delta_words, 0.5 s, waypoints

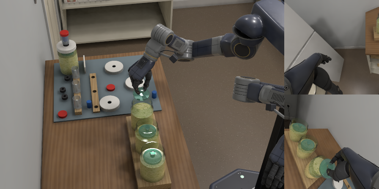R -6 1084 1214, 0 100 0, -79 1 -61, 5, tips 15 33 124, 16 61 125, 7 45 63, -10 42 56, -22 41 51. L 420 1074 812, 0 100 0, 61 0 79, 96, tips 15 12 123, 21 -106 124, 4 -106 125, -13 -107 122, -28 -104 102. Base. Camera 2158, 0 67 74, 100 0 0

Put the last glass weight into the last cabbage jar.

R right 1 down 10 near 22 tipaway 0 close 5t501513497i502489496m500500500r500500500l501499501 L right 0 tipaway 0 B500500500
